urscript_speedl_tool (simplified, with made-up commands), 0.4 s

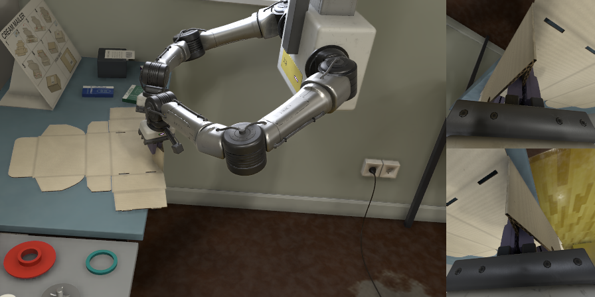R -147 909 1409, -4 97 -25, 99 1 -14, 2. L -125 908 1298, -14 97 22, -86 -1 -51, 3. Base. Camera 965, 5 57 82, 100 -10 0

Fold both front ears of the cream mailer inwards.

right: speedl(in_tool([-0.007, 0.024, 0.003, 0.05, 0.01, 0.13]), a=5)
right: rq_move(246)
left: speedl(in_tool([0.019, -0.007, -0.003, 0.00, 0.02, 0.00]), a=5)
left: rq_move(246)
set_base([0.000, 0.000, 0.000])
